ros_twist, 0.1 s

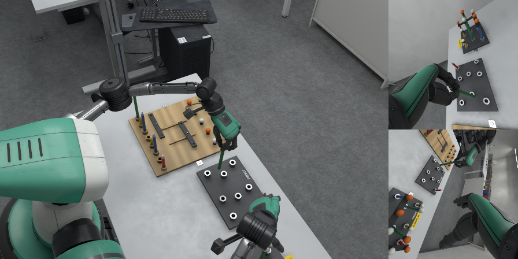R 540 -309 329, 46 -27 -84, 31 94 -14, 96, tips 15 -12 123, 21 106 124, 4 106 125, -13 107 122, -28 104 102. L 610 51 193, -1 1 -100, -33 94 1, 2, tips 16 -37 124, 24 -51 125, 6 -57 125, -10 -43 55, -22 -42 50. Base. Camera 180 -571 1211, 29 56 -78, 89 -45 1

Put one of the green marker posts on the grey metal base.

right_twist: {linear: {x: 0.000, y: 0.000, z: 0.000}, angular: {x: 0.00, y: 0.00, z: 0.00}}
right_gripper: {position: 0.096}
right_thumb: {thumb_x: 0.000, thumb_y: 0.000, thumb_z: 0.000}
right_index: {index_x: 0.000, index_y: 0.000, index_z: 0.000}
right_middle: {middle_x: 0.000, middle_y: 0.000, middle_z: 0.000}
right_ring: {ring_x: 0.000, ring_y: 0.000, ring_z: 0.000}
right_little: {little_x: 0.000, little_y: 0.000, little_z: 0.000}
left_twist: {linear: {x: 0.009, y: -0.011, z: -0.078}, angular: {x: 0.00, y: 0.00, z: 0.00}}
left_gripper: {position: 0.000}
left_thumb: {thumb_x: 0.000, thumb_y: 0.000, thumb_z: 0.000}
left_index: {index_x: 0.000, index_y: 0.000, index_z: 0.000}
left_middle: {middle_x: 0.000, middle_y: 0.000, middle_z: 0.000}
left_ring: {ring_x: 0.000, ring_y: 0.000, ring_z: 0.000}
left_little: {little_x: 0.000, little_y: 0.000, little_z: 0.000}
cmd_vel: {linear: {x: 0.000, y: 0.000}, angular: {z: 0.00}}
